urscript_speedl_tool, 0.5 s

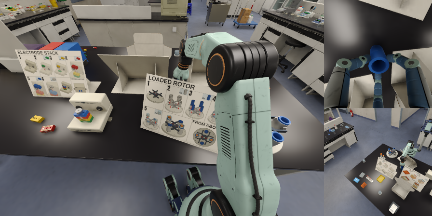R 102 469 563, -10 99 2, -79 -9 61, 40, tips 0 -27 146, 25 15 146, -24 14 146. Base. Head -17 50. Camera 553, 0 77 64, 100 0 0

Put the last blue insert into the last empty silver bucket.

speedl(in_tool([0.002, 0.006, -0.057, 0.00, 0.00, 0.00]), a=5)
rq_move(210)
set_thumb([0.000, 0.000, 0.000])
set_index([0.000, 0.000, 0.000])
set_middle([0.000, 0.000, 0.000])
set_base([0.000, 0.000, 0.000])
set_head([0.00, 0.00])
